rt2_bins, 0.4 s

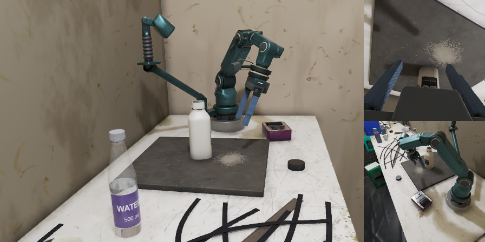R 248 -235 130, -24 -27 -93, 76 -65 -1, 80. Camera 896 -1140 427, -69 67 -26, 71 70 -6

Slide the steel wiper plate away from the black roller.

0 138 194 110 161 116 118 65
